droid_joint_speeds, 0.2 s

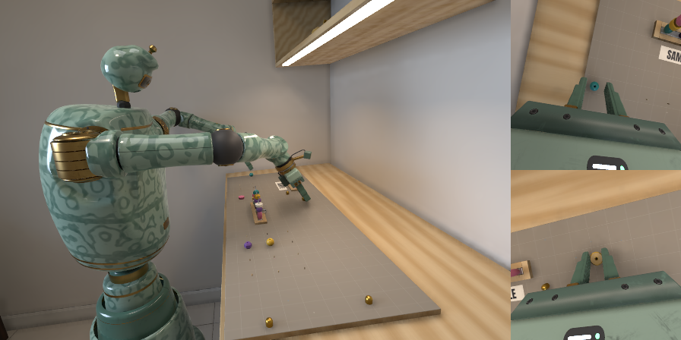R joints 98 -6 -103 59 -134 77 48, 642 62 43, 48 2 -88, 5 -100 0, 22. L joints 32 100 -39 114 91 -52 -137, 459 498 65, 48 2 -88, 5 -100 0, 33. Torso joints 274. Base. Camera 443 -843 391, 3 97 -25, 100 -5 -8

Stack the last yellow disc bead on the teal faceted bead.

[0.27, 0.29, -0.04, 0.92, -0.13, 0.31, 0.44, 0.85, 0.00, 0.00, 0.00, 0.00, 0.00, 0.00, 0.00, 0.70, 0.000, 0.000, 0.000, 0.00]
